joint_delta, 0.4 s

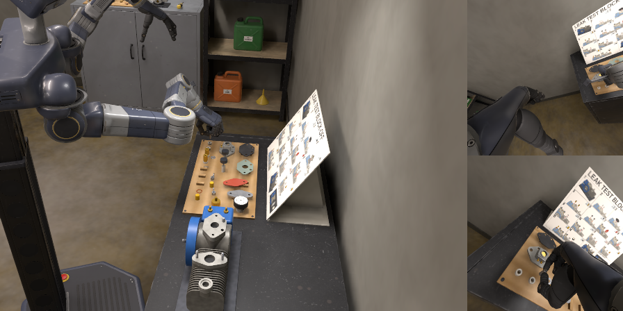R joints -2 79 -89 71 43 -91 97, 557 45 55, 0 0 -100, 92 -40 0, 0, tips 18 35 106, 19 54 108, 7 44 66, -10 41 59, -22 41 53. L joints 71 101 -42 103 91 -103 35, 422 301 358, 0 0 -100, -100 0 0, 96, tips 15 12 123, 21 -106 124, 4 -106 125, -13 -107 122, -28 -104 102. Torso joints 618. Base. Camera 155 -1294 887, 29 79 -55, 95 -32 4

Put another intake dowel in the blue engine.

R685527499697525465486500t500502499i500498499m500499501r500500500l501499501 L501500500499500500499500 B500500500
